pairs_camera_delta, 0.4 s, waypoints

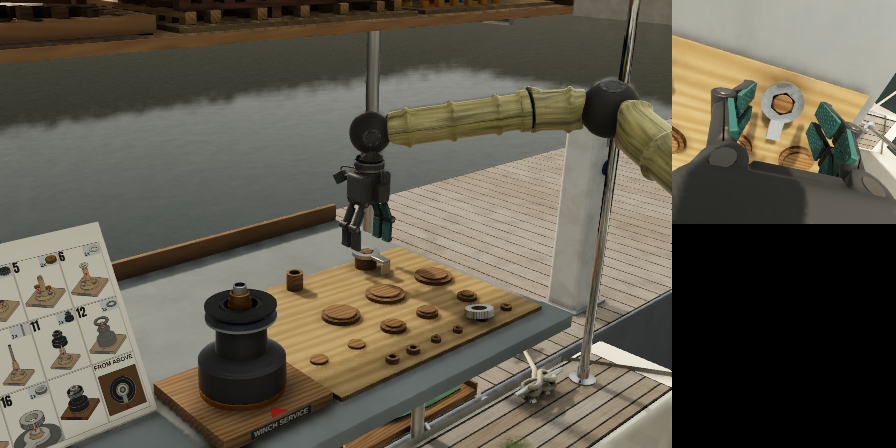R 67 29 1692, -2 94 35, 77 -21 61, 76. Camera 684, 1 -94 -34

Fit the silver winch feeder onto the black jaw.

position x=+0 y=+20 z=+8 rotation rx=+0.0 ry=-0.5 rz=-0.2
